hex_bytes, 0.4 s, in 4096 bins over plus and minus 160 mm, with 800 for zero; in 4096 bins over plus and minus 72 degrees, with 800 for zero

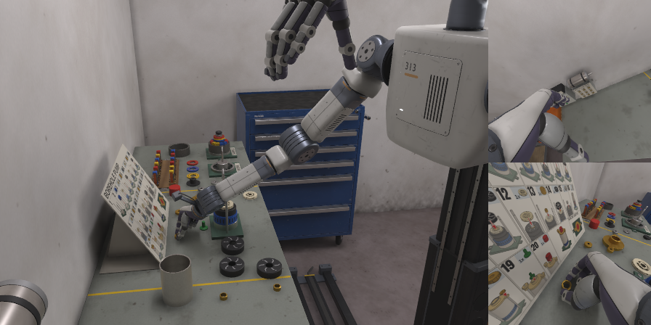R -233 772 1212, -42 90 -12, -28 0 96, 8, tips 15 30 124, 15 62 125, 7 44 69, -9 40 61, -21 39 55. L 89 92 550, 0 100 0, 92 0 38, 96, tips 15 12 123, 21 -106 124, 4 -106 125, -13 -107 122, -28 -104 102. Base. Camera 1589, 0 39 92, 100 1 0

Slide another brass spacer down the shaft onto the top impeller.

84780076C7FD800806FFF8008008008008008008018017E27F580A7E57FF8077F4800800800800800800000800800800800800800800800800800800800800800800800800800
